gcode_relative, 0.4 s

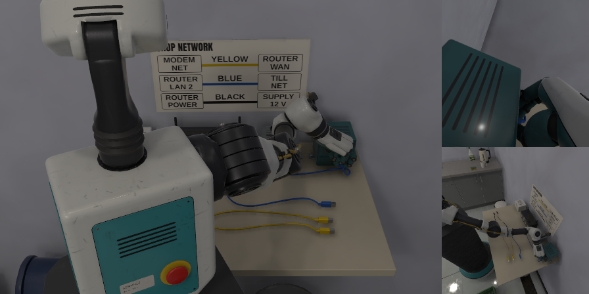R 389 -705 37, 10 -13 -99, -60 -80 5, 4, tips 4 44 121, 24 58 125, 4 67 128, -10 43 56, -22 42 51. Base. Camera -609 99 994, 74 -32 -59, -41 -91 -2

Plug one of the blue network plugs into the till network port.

G91 G1 X2.0 Y-1.0 Z-0.2 A0.0 B0.0 C0.0 S0.0
